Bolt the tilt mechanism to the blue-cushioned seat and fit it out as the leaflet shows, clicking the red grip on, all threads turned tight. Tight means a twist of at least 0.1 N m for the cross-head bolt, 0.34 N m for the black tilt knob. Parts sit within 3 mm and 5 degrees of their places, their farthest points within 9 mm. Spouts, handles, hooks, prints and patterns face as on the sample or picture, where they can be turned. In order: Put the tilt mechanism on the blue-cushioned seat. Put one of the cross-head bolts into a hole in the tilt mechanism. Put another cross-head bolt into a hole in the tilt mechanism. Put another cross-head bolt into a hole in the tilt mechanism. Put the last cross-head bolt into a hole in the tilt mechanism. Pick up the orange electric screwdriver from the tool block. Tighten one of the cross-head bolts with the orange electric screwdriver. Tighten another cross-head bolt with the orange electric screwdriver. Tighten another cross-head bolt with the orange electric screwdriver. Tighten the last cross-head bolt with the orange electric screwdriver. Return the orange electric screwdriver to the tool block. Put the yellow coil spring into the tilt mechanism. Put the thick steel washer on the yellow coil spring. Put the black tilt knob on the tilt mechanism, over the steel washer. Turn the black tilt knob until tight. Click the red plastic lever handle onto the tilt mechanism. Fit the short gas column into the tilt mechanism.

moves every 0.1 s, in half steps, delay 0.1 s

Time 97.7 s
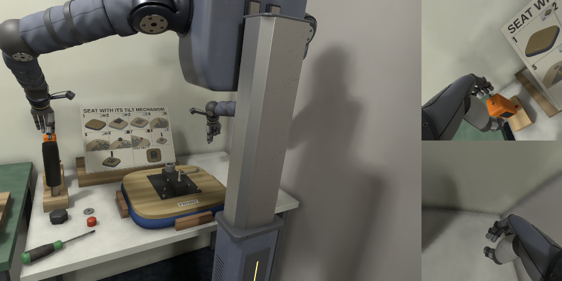C518 R508609582500600500513500599016t515531624i524563625m506562625r490540566l479540559e571544512 L345590502501600500545500411066t515494624i521413626m504413625r488412622l472410609e385502418

L500558500
L498542499
L498528499
L500520500
L500512500
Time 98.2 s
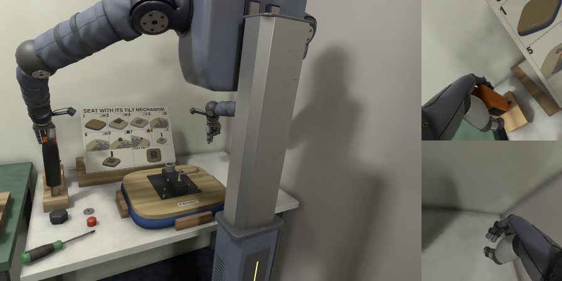C518 R508609582500600500513500599016t515531624i524563625m506562625r490540566l479540559e571544512 L344605502501600500545500411066t515494624i521413626m504413625r488412622l472410609e390512425

L500504500
hold
Lt500495500i500503500m500504500r500504500l500503500
Lt500494500i500504500m500505500r500505500l500504500
Li500504500m500505500r500505500l500504500
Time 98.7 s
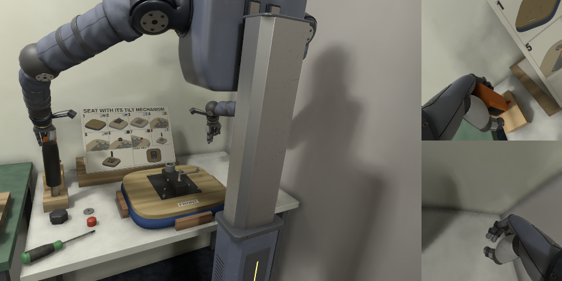C518 R508609582500600500513500599016t515531624i524563625m506562625r490540566l479540559e571544512 L344606502500600500545500411065t515493624i521413626m504413625r488413622l473411609e391514425

Lt500495500i500504500m500505500r500505500l500505500
Lt500496500i500504500m500505500r500505500l500505500
Lt500496500i500505500m500505500r500505500l500505500
Lt500496500i500505500m500505500r500505500l500505500
Lt500496500i500505500m500505500r500505500l500505500
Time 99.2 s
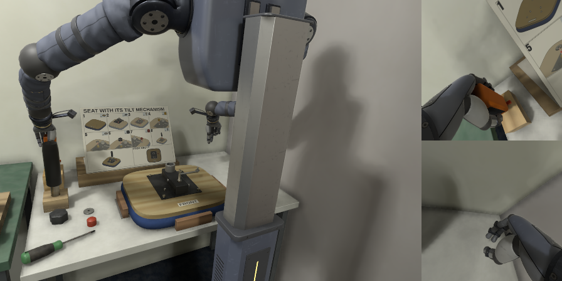C518 R508609582500600500513500599016t515531624i524563625m506562625r490540566l479540559e571544512 L344606502500600500545500411049t515485624i521420626m504421625r488421622l473419609e391514425

Lt500496500i500506500m500505500r500505500l500505500
Lt500497500i500506500m500505500r500505500l500505500
Lt500501500i500506500m500505500r500505500l500505500
Lt499500500i500501500m500501500r500505500l500505500
Lt501483497i500508498m500504498r500504500
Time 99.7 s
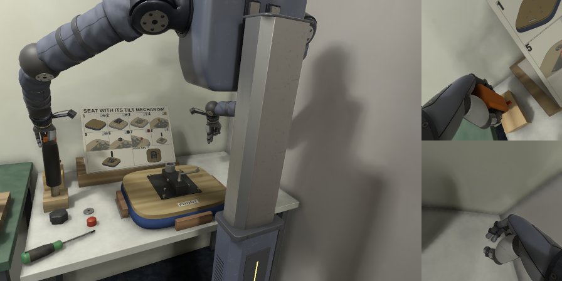C518 R508609582500600500513500599016t515531624i524563625m506562625r490540566l479540559e571544512 L344606502500600500545500411040t515482624i521427626m504427626r488429622l473427609e391513425

Lt503466490i500516495m500507497
Lt505457483i499522493m500511496r500506498l500501500
Lt504459484m500512496r500507498
Lt504459484i499525493m500514496l500502500
Li500525492l500502500
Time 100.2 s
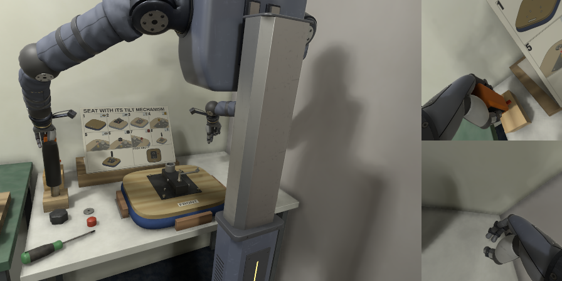C518 R508609582500600500513500599016t515531624i524563625m506562625r490540566l479540559e571544512 L344606502500600500545500411036t516478624i520428625m504428625r487432621l472430609e391514425

hold
L500498500t502459483
L500488500
L500474500
L499448502e477456481
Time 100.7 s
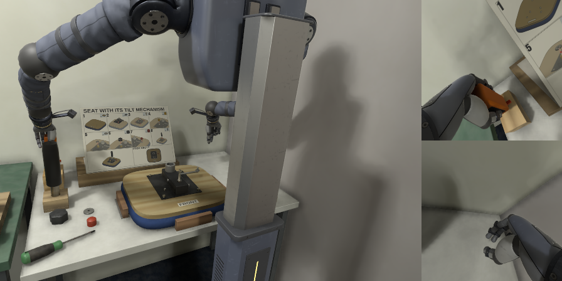C518 R508609582500600500513500599016t515531624i524563625m506562625r490540566l479540559e571544512 L345606502500600500545500411036t517479624i521428625m503428625r487433621l472432609e391513425

L501426498e472442471
L501414498e475442464
L504414498500502500500e481450463
L514430496500508500500e487462466
L525450492500516500500t501459483e492472465
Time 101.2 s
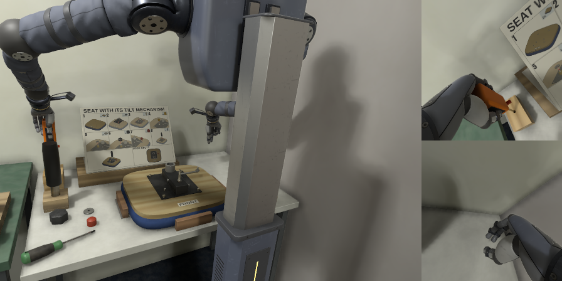C518 R508609582500600500513500599016t515531624i524563625m506562625r490540566l479540559e571544512 L345587502500600500545500410035t517479624i521428625m503428625r487433621l472432609e385500417

L539472488500524500500e496482468
L550488487500532500500e499488470
L557498485501536498500
L561500483501536498500
L561498483500538500500
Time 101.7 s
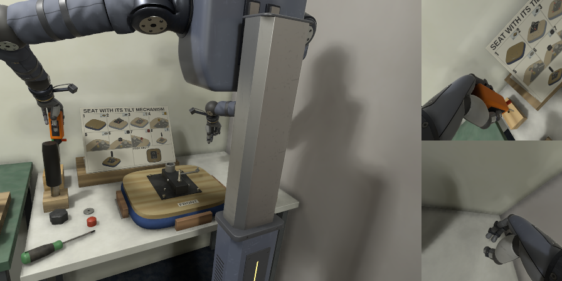C518 R508609582500600500513500599016t515531624i524563625m506562625r490540566l479540559e571544512 L356581498500600500521500402036t516479624i521428625m503428625r487433621l472432609e383495409

L561498483498538499500t500459483r501506498
L558498483498538499500
L559500482500538500500
L559500482500538500500
L559498482500538500500
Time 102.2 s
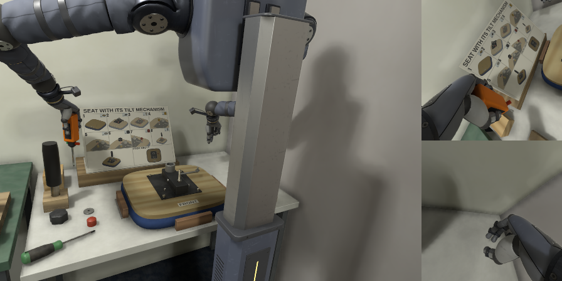C518 R508609582500600500513500599016t515531624i524563625m506562625r490540566l479540559e571544512 L372581494500600500485500401036t515479624i521428625m503428625r487432621l472432609e384495403

L561498483501536498500
L561498483500536497500
L559500482498538499500
L558500483500538500500
L560500484500538500500
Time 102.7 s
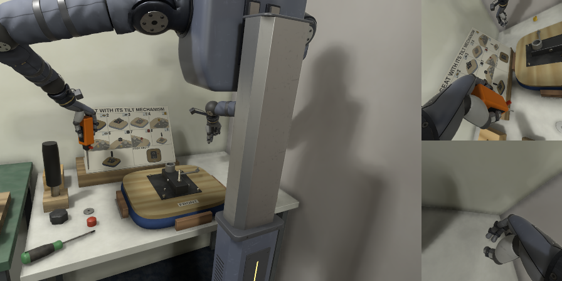C518 R508609582500600500513500599016t515531624i524563625m506562625r490540566l479540559e571544512 L388581489500600500451500413036t515479624i521428625m503428625r487432621l472432609e385496400

L560498484500538500500
L561498483500536500500e498498509
L559498482500536500500
L559498482500538500500
L559500482498538499500
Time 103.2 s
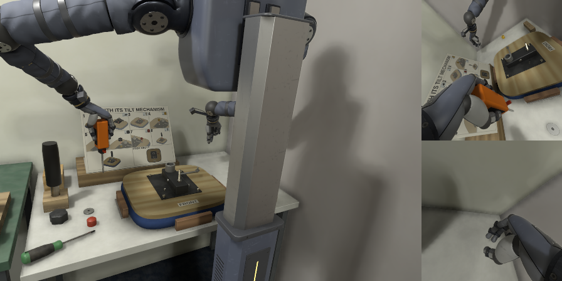C518 R508609582500600500513500599016t515531624i524563625m506562625r490540566l479540559e571544512 L405582484500600500424500435036t515479624i521428625m503428625r487432621l472432609e385496401

L558500483498536499500
L560498484500536500500
L561498483500538500500
L559498482500538500500
L559498482500538500500
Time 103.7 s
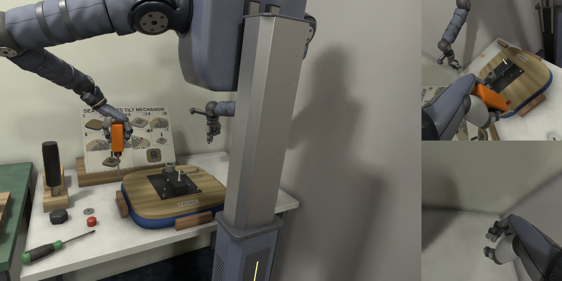C518 R508609582500600500513500599016t515531624i524563625m506562625r490540566l479540559e571544512 L421582479500600500406500467036t515479624i521428625m503428625r487432621l472432609e385499405

L558500483500538500500
L560500484498536499500
L560498484498536499500e503512534
L559498482500538500500e503512537
L559498482500538500500e506516536
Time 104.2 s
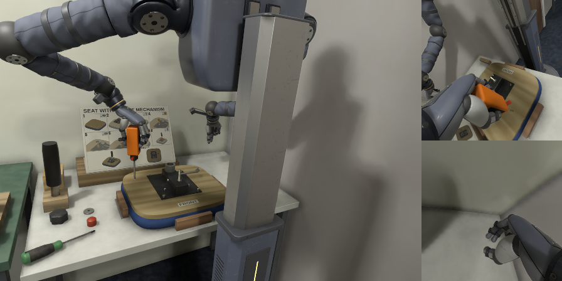C518 R508609582500600500513500599016t515531624i524563625m506562625r490540566l479540559e571544512 L437582474500600499400500502036t515479624i521428625m503428625r487432621l472432609e386503413

L559498482500536500500e509518539
L559500482500536500500
L559500482500538500500
L558498483498536499500
L556498486498534499500
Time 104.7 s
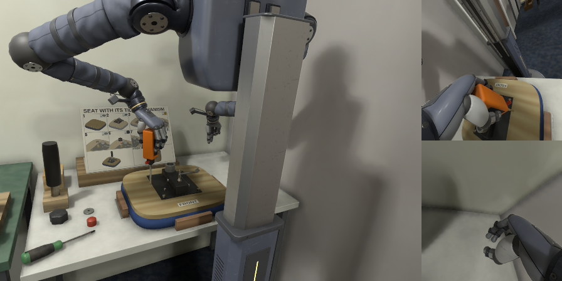C518 R508609582500600500513500599016t515531624i524563625m506562625r490540566l479540559e571544512 L454583469499600500407499538036t515479624i521428625m503428625r487432621l472432609e388508424

L550500487500532500500
L537506489500524500500
L525510492501514498500
L512514495501508498500
L503514497
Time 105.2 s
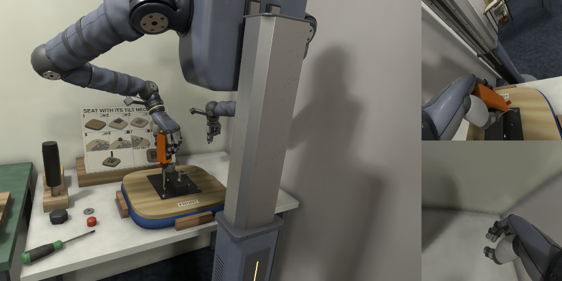C518 R508609582500600500513500599016t515531624i524563625m506562625r490540566l479540559e571544512 L466584466499600500420500560036t515479624i521428625m503428625r487432621l472432609e393514434

L501508498
L500502500
hold
hold
L501504498499500504500
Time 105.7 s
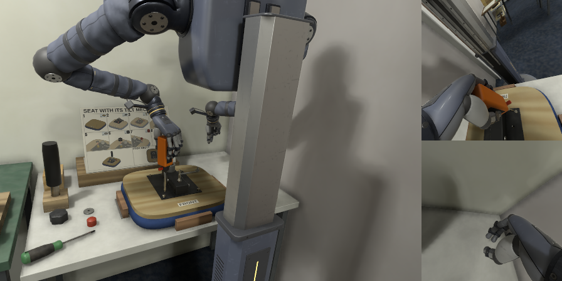C518 R508609582500600500513500599016t515531624i524563625m506562625r490540566l479540559e571544512 L466587466500600500421500561036t515479624i521428625m503428625r487432621l472432609e394515434

L501510498498500506500
L501510498t502459483m501514495
L501508498
hold
hold
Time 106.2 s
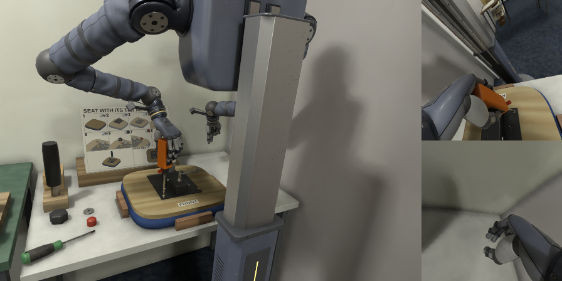C518 R508609582500600500513500599016t515531624i524563625m506562625r490540566l479540559e571544512 L466589466497600499421498561036t515479624i521428625m504428625r487432621l472432609e395516435

L500498500
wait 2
L500502500
L501506498
L501506498
L500504500
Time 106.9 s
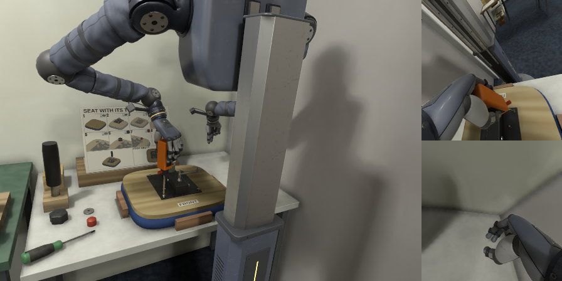C518 R508609582500600500513500599016t515531624i524563625m506562625r490540566l479540559e571544512 L466590466497600499421498561036t515479624i521428625m504428625r487432621l472432609e395517435

L498508499
L498508499
hold
hold
L498508499
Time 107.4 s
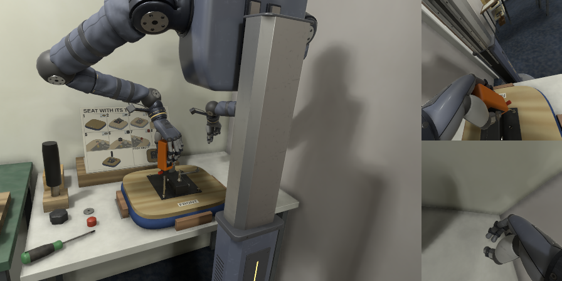C518 R508609582500600500513500599016t515531624i524563625m506562625r490540566l479540559e571544512 L466591466497600499421498561036t515479624i521428625m504428625r487432621l472432609e395517435

hold
L498508499
hold
hold
hold
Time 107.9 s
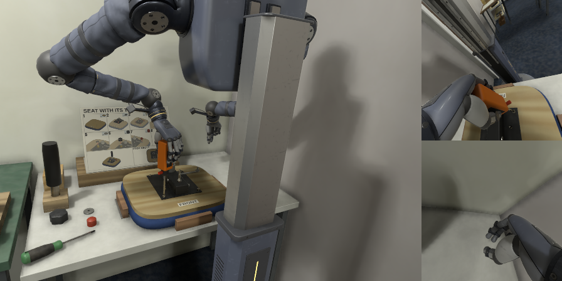C518 R508609582500600500513500599016t515531624i524563625m506562625r490540566l479540559e571544512 L466591466497600499421498561036t515479624i521429625m504428625r487432621l472432609e395517435

L497508500
hold
L498508499t503459483
hold
L498508499
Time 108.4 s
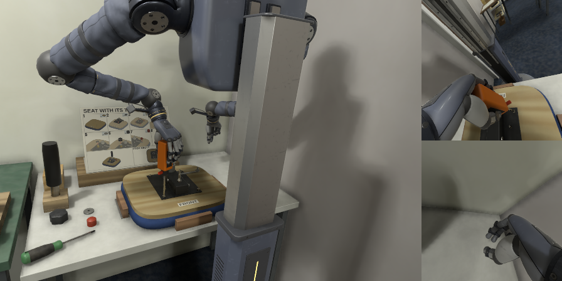C518 R508609582500600500513500599016t515531624i524563625m506562625r490540566l479540559e571544512 L466591466497600499421498561036t515479624i521428625m504428625r487432621l472432609e395517435

hold
hold
L498510499
hold
hold
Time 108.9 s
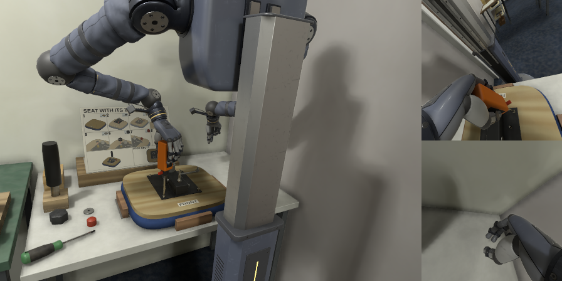C518 R508609582500600500513500599016t515531624i524563625m506562625r490540566l479540559e571544512 L466591466497600499421498561035t515479624i521428625m504428625r487432621l472432609e395517435

L497508500
hold
hold
L498508499
hold
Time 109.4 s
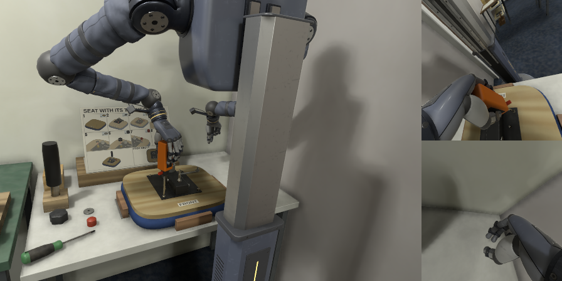C518 R508609582500600500513500599016t515531624i524563625m506562625r490540566l479540559e571544512 L466591466497600499421498561035t515479624i521428625m504428625r487432621l472432609e395517435

L498510499
hold
L497508500
hold
hold
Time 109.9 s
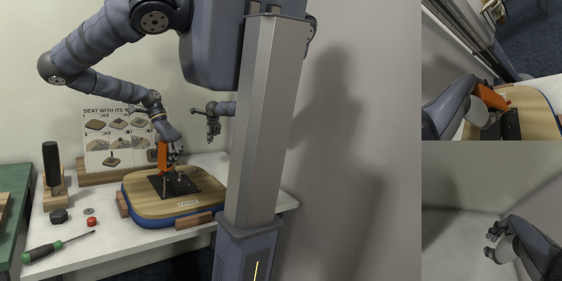C518 R508609582500600500513500599016t515531624i524563625m506562625r490540566l479540559e571544512 L466592466497600499421498561035t515479624i521428625m504428625r487432621l472432609e396517435

hold
L498508499
L498510499
hold
hold
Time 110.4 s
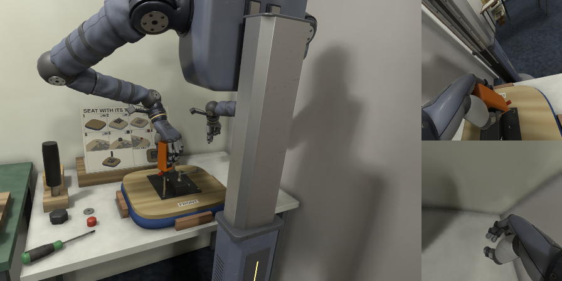C518 R508609582500600500513500599016t515531624i524563625m506562625r490540566l479540559e571544512 L466592466497600499421498561035t515479624i521428625m504428625r487432621l472432609e396517435

L496508499
hold
hold
L498510499
hold
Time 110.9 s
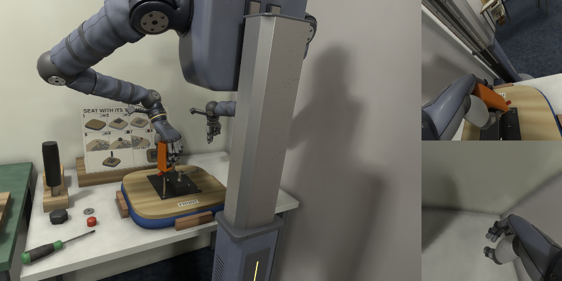C518 R508609582500600500513500599016t515531624i524563625m506562625r490540566l479540559e571544512 L466592466497600499421498561035t515479624i521428625m504428625r487432621l472432609e396517435

hold
L497506500
hold
L497508500
hold
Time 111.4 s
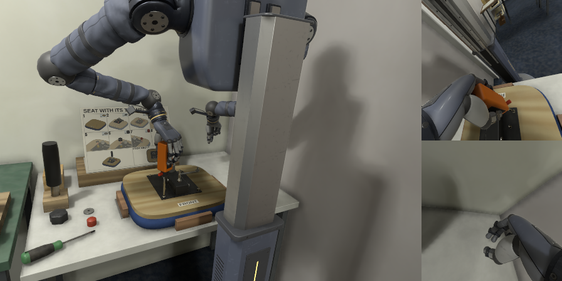C518 R508609582500600500513500599016t515531624i524563625m506562625r490540566l479540559e571544512 L466592466497600499421498561035t517479624i521428625m504429625r487433621l472432609e396518435

hold
L497508497t496459483i499526492m501512496r501503500
hold
Lt489460484i501527492r501501500
Lt485461483r501500500
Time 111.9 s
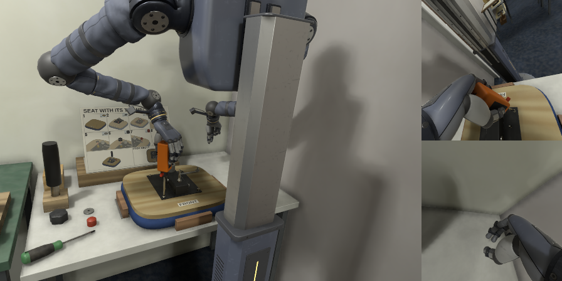C518 R508609582500600500513500599016t515531624i524563625m506562625r490540566l479540559e571544512 L467592466498600499420499560033t527477623i517427625m503432624r488438620l472432609e396518435

L495506496500502503500
L495500496500498503500t483460483r500501500
L497494497499492502500
L498490496499484502500
L500488497500476500500
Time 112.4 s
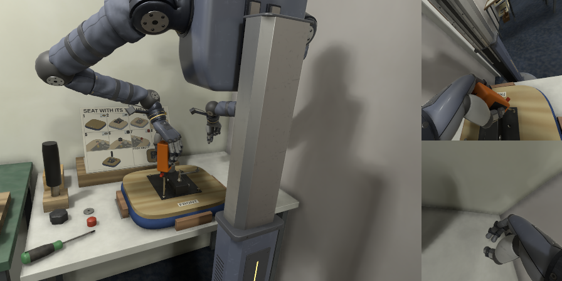C518 R508609582500600500513500599016t515531624i524563625m506562625r490540566l479540559e571544512 L466592466497600499417498555034t525477624i518426625m503431625r488436621l472432609e395517433

L501488498500472500500t486460483m502512496r501505499
L503488500502470501500
L504488501502472501500
L503488503500474500500
L503488503500476500500t494458482i500524492m501513495r501509497
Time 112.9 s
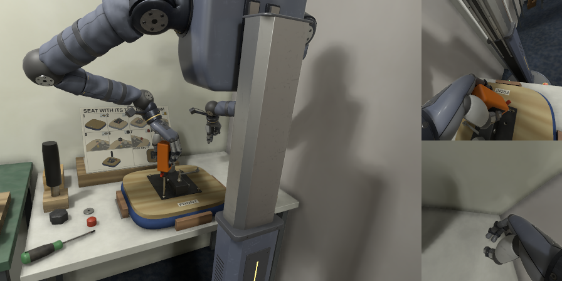C518 R508609582500600500513500599016t515531624i524563625m506562625r490540566l479540559e571544512 L466592465497600498404498529036t514479624i520429625m504429626r488432622l472432609e393517425

L504488501500478500500
L503488500502482501500t499458483i500522493
L500496497500484503500t505458484i500520494r501511496
L500496500500486500500
L500496500500490500500t508458484r501511497
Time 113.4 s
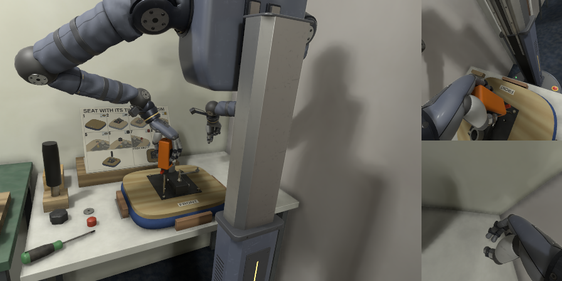C518 R508609582500600500513500599016t515531624i524563625m506562625r490540566l479540559e571544512 L467590466497600498400498509035t504480623i521431625m505428626r488428622l472432609e392516420

L500496500t509458484r501509497
Lt510458484
L501498498500500500500
Lt510458483r500508498
hold
